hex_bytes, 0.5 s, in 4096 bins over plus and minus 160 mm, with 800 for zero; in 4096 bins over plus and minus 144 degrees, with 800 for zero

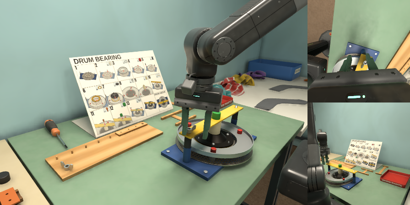R 116 267 513, 0 100 0, -93 0 38, 43. Base. Camera 1239, 1 34 94, 100 -2 0

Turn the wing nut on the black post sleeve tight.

61F80D8078008008009AB800800800
